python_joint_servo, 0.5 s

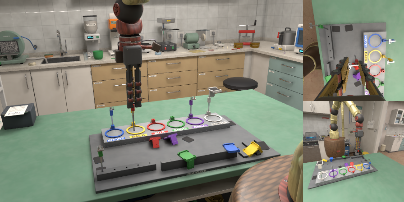R joints -9 16 29 87 -1 45 -69, 627 90 205, 4 -1 -100, 98 -21 4, 26. Torso joints 357. Base. Camera -114 394 483, 84 -42 -34, -46 -89 -3
arm.servo_j([-0.154, 0.283, 0.505, 1.515, -0.017, 0.791, -1.196])
arm.gripper.move(0.026)
torso.move(0.357)
base.move(0.000, 0.000, 0.000)

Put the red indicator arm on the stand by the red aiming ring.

arm.servo_j([0.005, 0.477, 0.427, 1.292, -0.016, 0.891, -1.357])
arm.gripper.move(0.019)
